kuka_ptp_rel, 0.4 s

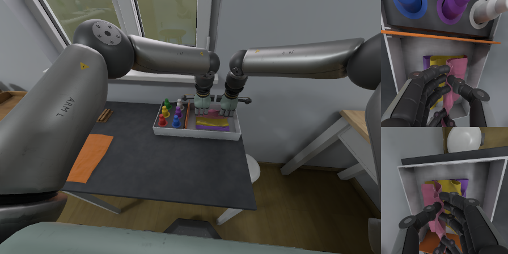R joints 114 17 -125 81 -60 14 -25, 667 -128 94, 23 0 -97, -97 -1 -23, 0, tips 0 -15 143, 23 -1 143, 0 2 147, -23 -8 143. L joints 113 -2 -126 69 -59 21 -16, 667 -6 94, 23 0 -97, 97 0 23, 0, tips 0 14 143, 23 1 142, 0 -2 147, -23 8 143. Torso joints 605. Base. Head 5 48. Camera 134 6 569, 66 6 -75, 9 -100 0

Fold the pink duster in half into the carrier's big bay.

R: PTP_REL {A1 0.09, A2 0.66, A3 -0.67, A4 3.00, A5 0.36, A6 0.51, A7 2.24}
L: PTP_REL {A1 -0.50, A2 0.86, A3 0.75, A4 2.70, A5 -0.57, A6 -0.05, A7 0.91}
